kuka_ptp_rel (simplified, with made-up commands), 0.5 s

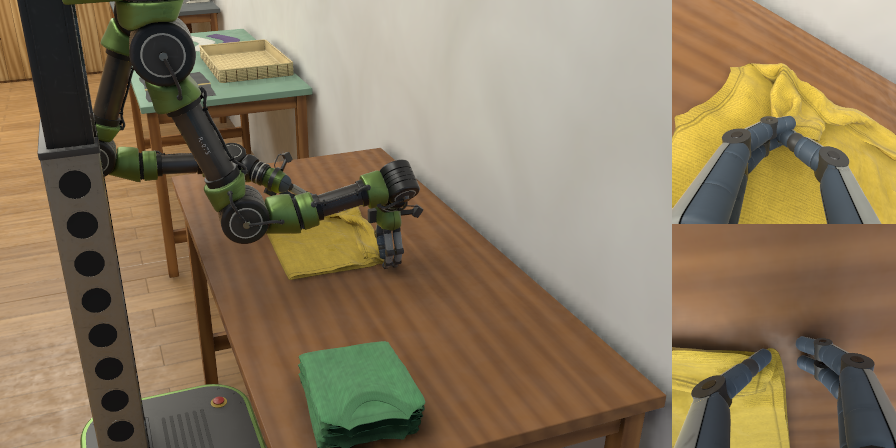R joints 5 14 88 41 -101 94, 548 -187 19, 0 0 -100, -1 -100 0, 27, tips 0 -23 146, 12 21 147, -12 21 146. L joints -4 -30 117 66 -37 57, 457 140 48, 79 0 -61, 21 -94 27, 0, tips 0 -2 143, 12 3 143, -12 -5 147. Torso joints 625. Base. Camera -49 -1675 876, 27 86 -43, 95 -31 -3

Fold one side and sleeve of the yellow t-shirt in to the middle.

R: GRIP(27.5)
L: PTP_REL {A1 0.03, A2 -1.56, A3 -2.14, A4 7.26, A5 1.19, A6 -9.27}
